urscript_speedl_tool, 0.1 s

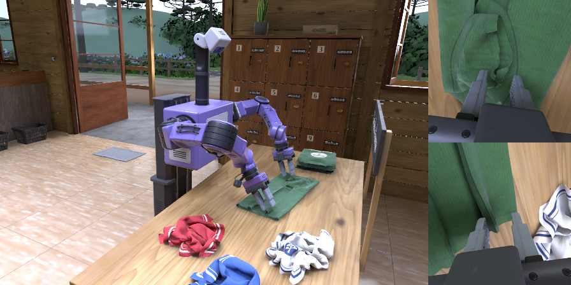R 225 571 1055, 48 79 -37, 63 -61 -48, 34. L 379 565 1373, 28 94 -21, -75 35 56, 34. Base. Camera 1414, 1 29 96, 100 -2 0

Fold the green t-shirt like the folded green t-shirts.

speedl(in_tool([0.004, 0.011, -0.073, 0.44, -0.03, 0.00]), a=5) # right
rq_move(164) # right
speedl(in_tool([-0.001, -0.003, -0.074, -0.39, -0.08, 0.02]), a=5) # left
rq_move(164) # left
set_base([0.000, 0.000, 0.00])
